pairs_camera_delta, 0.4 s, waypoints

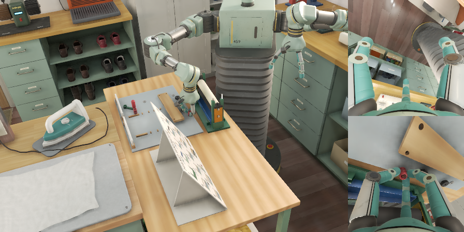R 76 -25 1610, 3 67 75, -31 -70 64, 13, tips 0 -22 147, 9 5 147, -9 5 146. L 511 -216 1435, 9 80 59, -97 -7 23, 142, tips 0 82 147, 71 -41 147, -71 -41 147. Base. Camera 1875, -9 -80 -59

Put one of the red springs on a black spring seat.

R: position x=+21 y=-153 z=-22 rotation rx=+0.0 ry=+1.3 rz=+1.0 grip=-13 thumb thumb_x=+0 thumb_y=+5 thumb_z=-2 index index_x=-3 index_y=-4 index_z=-2 middle middle_x=+3 middle_y=-3 middle_z=-2 | L: position x=+0 y=+0 z=+0 rotation rx=-0.1 ry=+0.0 rz=+0.0 | base forward=+0 left=+0 turn_left=+0.0
